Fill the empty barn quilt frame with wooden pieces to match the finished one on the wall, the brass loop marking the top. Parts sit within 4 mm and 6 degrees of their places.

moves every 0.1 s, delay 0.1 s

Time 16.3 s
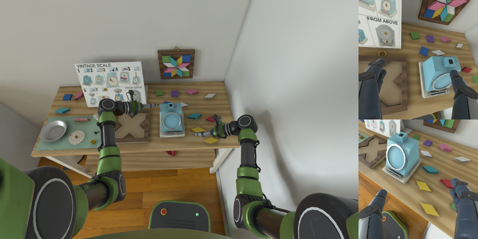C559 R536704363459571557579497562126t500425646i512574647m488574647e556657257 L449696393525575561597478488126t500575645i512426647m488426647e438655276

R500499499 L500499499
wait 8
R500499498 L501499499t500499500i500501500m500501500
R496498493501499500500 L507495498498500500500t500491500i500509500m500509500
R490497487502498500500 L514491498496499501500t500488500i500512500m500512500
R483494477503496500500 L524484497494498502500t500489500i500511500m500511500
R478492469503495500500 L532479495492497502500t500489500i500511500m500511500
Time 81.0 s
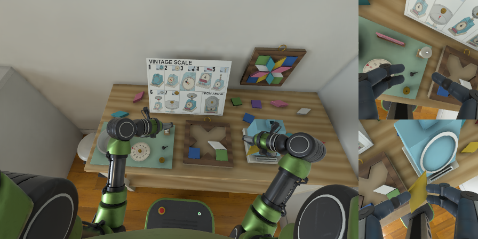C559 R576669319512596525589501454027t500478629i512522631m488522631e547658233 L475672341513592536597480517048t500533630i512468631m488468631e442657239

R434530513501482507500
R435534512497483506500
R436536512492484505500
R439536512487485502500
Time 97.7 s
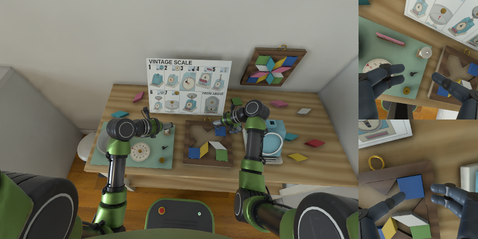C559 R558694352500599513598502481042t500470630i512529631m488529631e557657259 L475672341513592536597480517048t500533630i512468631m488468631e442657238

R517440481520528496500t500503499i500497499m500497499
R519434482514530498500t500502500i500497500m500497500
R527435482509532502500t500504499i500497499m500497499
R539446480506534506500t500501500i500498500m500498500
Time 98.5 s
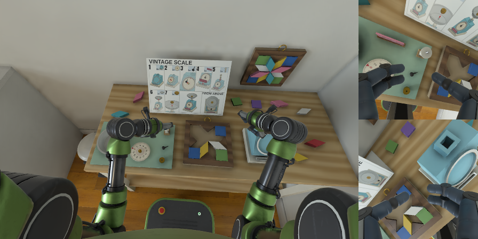C559 R578663341515593535566517427031t500476629i512524630m488524630e552658240 L475672341513592536597480517048t500533630i512468631m488468631e442657239

R570507472505527506500
R571509476505526506500
R572509479504527505500
R573506481505529505500
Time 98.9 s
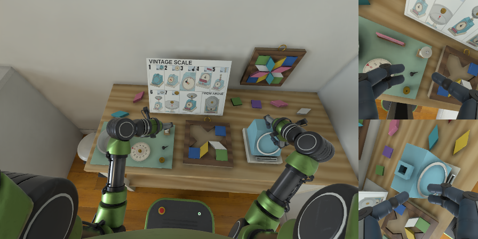C559 R600664332517592536540527413033t500475630i512524631m488525631e549658238 L475672341513592536597480517048t500533630i512468631m488468631e442658239

R572506480505531504500
R566516478504533505500
R557529478503535507500
R543546482498533511500
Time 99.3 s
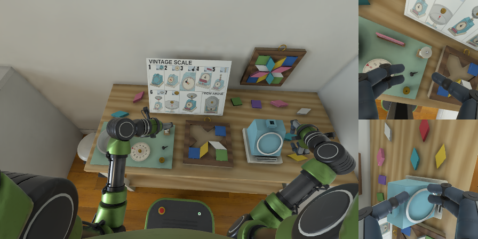C559 R622667326522591534509533406033t500475630i512524631m488525631e550658241 L475672341513592536597480517048t500533630i512468631m488468631e442657239

R531558487493530515500
R526560493488527518500
R525554497484525519500
R526538499483522518500
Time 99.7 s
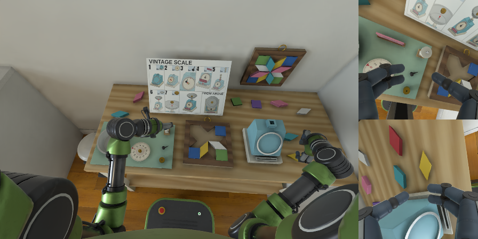C559 R634682321518596523473527408033t500475630i512524631m488525631e553659243 L475672341513592536597480517048t500533630i512468631m488468631e442658239

R525524499484519515500
R520515498488514511500
R513512498492509507500
R506508498
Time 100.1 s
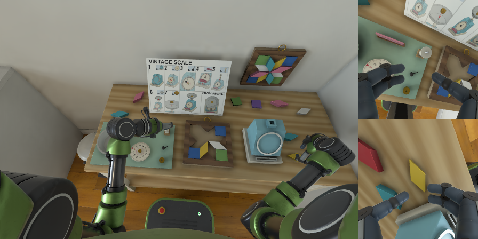C559 R641693320503600504450505413033t500475630i512524631m488525631e564658251 L475672341513592536597480517048t500533630i512468631m488468631e442657239

R502504498498502501500
R500501499499501500500
hold
hold
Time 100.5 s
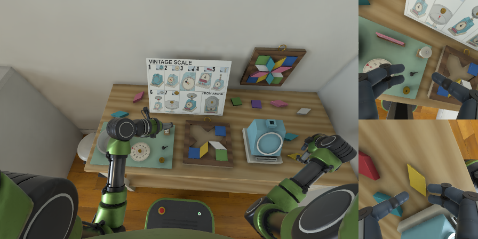C559 R643695320500600500446500416033t500475630i512524631m488525631e566657253 L475672341513592536597480517048t500533630i512468631m488468631e442657239

hold
R500506499
R500512498
R500520498
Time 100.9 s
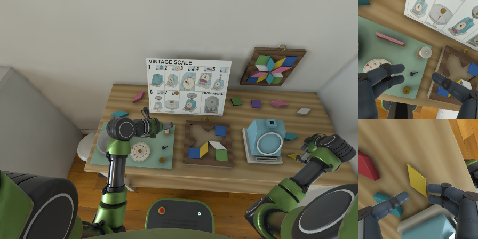C559 R643696320500600500446500416033t500475630i512524631m488525631e566657253 L475672341513592536597480517048t500533630i512468631m488468631e442657239

R500522498
R500521498
R499516498
R499510499
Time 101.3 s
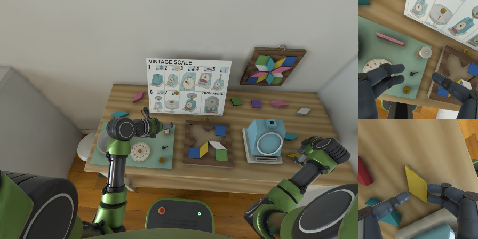C559 R643702320500600500446500416033t500475630i512524631m488525631e566657253 L475672341513592536597480517048t500533630i512468631m488468631e442657239

hold
hold
hold
Rt500505500i500495500m500495500
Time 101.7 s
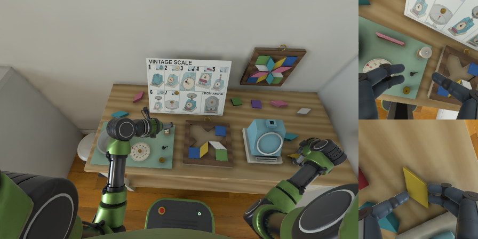C559 R643705320500600500446500416033t500475630i512524631m488525631e565657253 L475672341513592536597480517048t500533630i512468631m488468631e442657239

Rm500494500
Rt500501500i500495500m500497500
Rt500503498i500498498m500498498
Rt500503498i500498498m500498498
R500499499t500506498i500496498m500496498
R499498499t500506498i500495498m500495498
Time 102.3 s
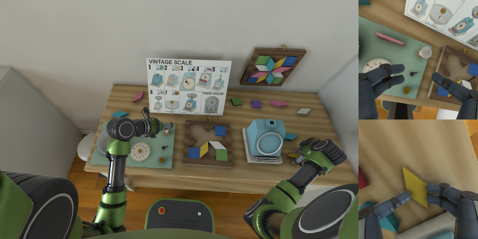C559 R643705320500600500446500416027t500478629i512522631m488522631e565657253 L475672341513592536597480517048t500533630i512468631m488468631e442658239

R499497499i500494498m500494498
R499496499t500507497
R500494499i500494498m500494498
R500493499t500508496m500493498
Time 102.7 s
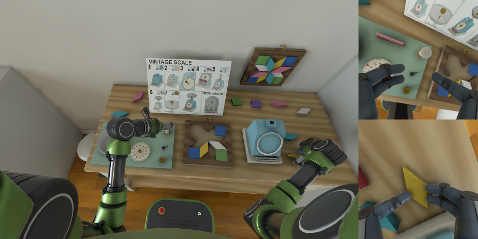C559 R643704320500600500446500416027t500478629i512522631m488522631e565657253 L475672341513592536597480517048t500533630i512468631m488468631e442657239

hold
Rt500510495i500493497m500493497
hold
Rt500511495i500492497m500492497
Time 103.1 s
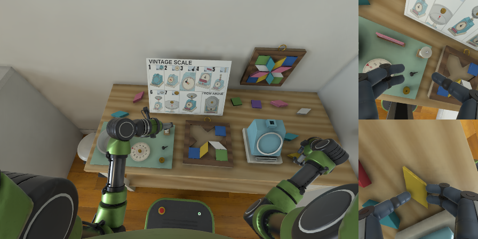C559 R643703320500600500446500416027t500478629i512522631m488522631e565657253 L475672341513592536597480517048t500533630i512468631m488468631e442657239

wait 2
R498492500501499500500
R497484499501498499500
R496474496503496496500
R495466492506494493500
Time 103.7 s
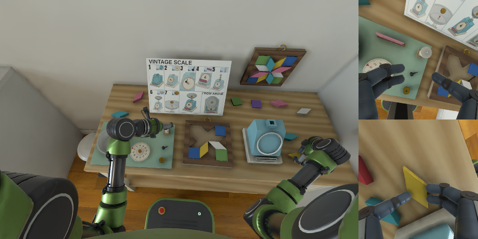C559 R643700320501600501447501415027t500478629i512522631m488522631e565657253 L475672341513592536597480517048t500533630i512468631m488468631e442657239

R492457489509491489500
R487450488511488487500
R477445490511485486500
R468443492510484487500
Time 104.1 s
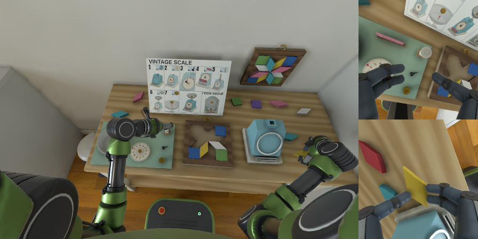C559 R641687317512599510457514411027t500478629i512522631m488522631e560658248 L475672341513592536597480517048t500533630i512468631m488468631e442657239

R458446496508483489500
R449451501505482491500
R442460506502481494500
R437468512500481497500
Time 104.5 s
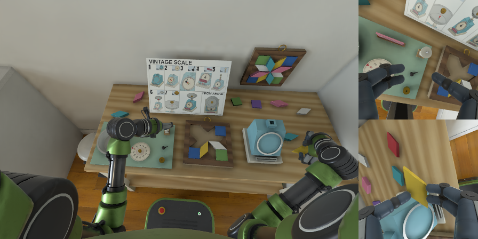C559 R628671317521595521476526406027t500478629i512522631m488522631e551658242 L475672341513592536597480517048t500533630i512468631m488468631e442657239

R435476518499482499500
R433483522499483501500
R433488525500483501500
R433491527501484501500m500491496
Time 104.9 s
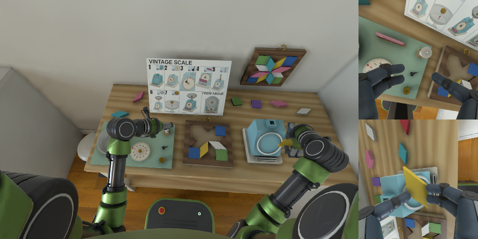C559 R608663323519595524495526403027t500478629i512522631m488522631e547658237 L475672341513592536597480517048t500533630i512468631m488468631e442657239

R433494529502484500500
R433497529504484500500
R432503527506482499500
R433511524506480499500
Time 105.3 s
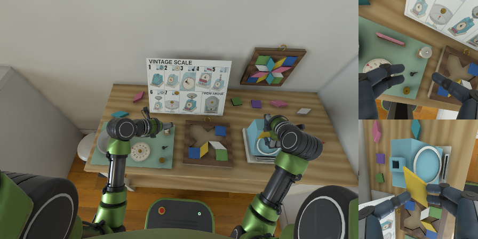C559 R588661332515595529512527405027t500478629i512522631m488522631e548658233 L475672341513592536597480517048t500533630i512468631m488468631e442657239

R439524521505478499500
R446536519501477500500
R452544517496477502500
R455546517491478502500
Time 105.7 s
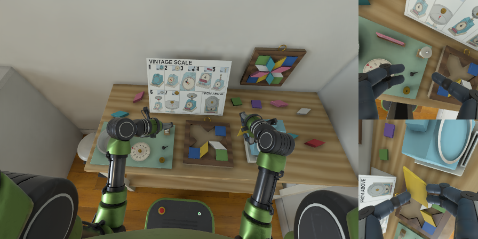C559 R569668339509593535534530411027t500478629i512522631m488522631e549657228 L475672341513592536597480517048t500533630i512468631m488468631e442658239

R454543517487480502500
R453538517484482501500
R452533516482484501500
R454529514482485500500
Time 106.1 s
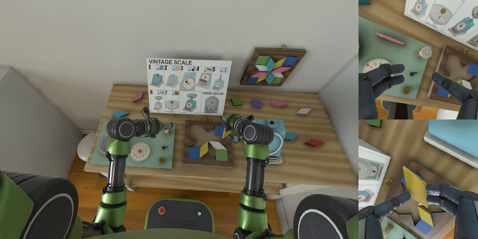C559 R554682344501597523552519417027t500478629i512522631m488522631e552658234 L475672341513592536597480517048t500533630i512468631m488468631e442657239

R459525512483487500500
R466521510486489499500
R477519506490493500500
R486517504493495500500
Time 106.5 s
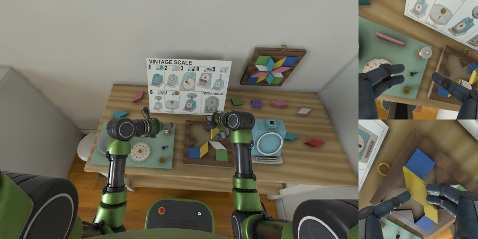C559 R542690348500600505563504423027t500478629i512522631m488522631e554658247 L475672341513592536597480517048t500533630i512468631m488468631e442657238

R493512501
hold
R499501499500500500500
hold
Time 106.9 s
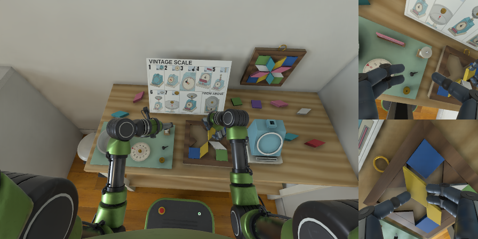C559 R539694349500600500566501425027t500478629i512522631m488522631e553658251 L475672341513592536597480517048t500533630i512468631m488468631e442657238

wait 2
R501501500
R503503501500501500500
R503505501
R502507500
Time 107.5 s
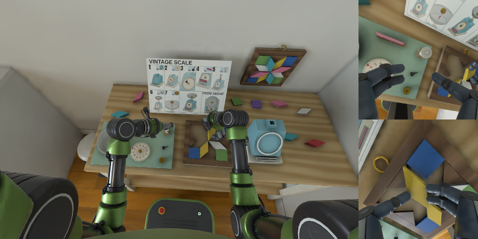C559 R540694349500600501565501424027t500478629i512522631m488522631e553658251 L475672341513592536597480517048t500533630i512468631m488468631e442657239

R500507499
R500508499
R500508499
R500508499
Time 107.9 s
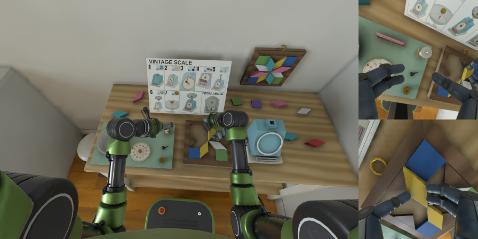C559 R540697349500600501565501424027t500478629i512522631m488522631e553658251 L475672341513592536597480517048t500533630i512468631m488468631e442657239

R500507499
R500505499
hold
hold
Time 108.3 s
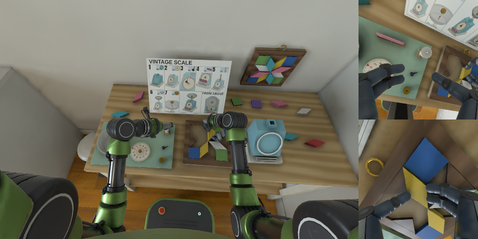C559 R540699349500600500565501424027t500478629i512522631m488522631e553658250 L475672341513592536597480517048t500533630i512468631m488468631e442657238

hold
R500499499
Rt500508496i500493498m500493497
R500498499t500503499i500498499m500498499
Rt500499500i500501500m500501500
Rt500498500i500502500m500502500
Rt500496500i500503500m500503500
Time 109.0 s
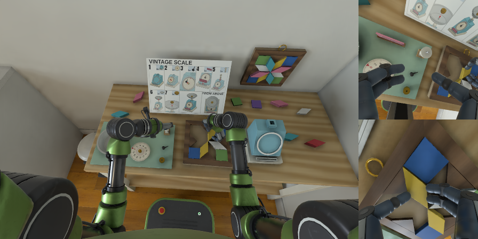C559 R540699349500600501565501424027t500478629i512522631m488522631e553658250 L475672341513592536597480517048t500533630i512468631m488468631e442657238

Rt500497500
hold
hold
Ri500500499m500500499
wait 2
R501492500
R503485502502501501500t500496500i500504500m500504500
